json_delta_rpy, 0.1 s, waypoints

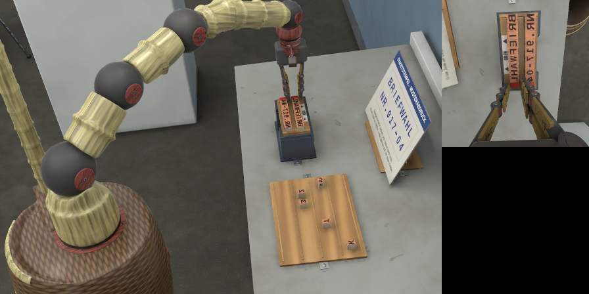R 780 307 128, 0 0 -100, -93 37 0, 26. Camera 6 -1232 1385, 24 73 -64, 90 -41 -13

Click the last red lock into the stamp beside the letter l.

{"arm": {"position": {"x": 0.5, "y": 0.3, "z": 30.3}, "rotation": {"roll": 0.0, "pitch": -0.1, "yaw": 0.1}}}
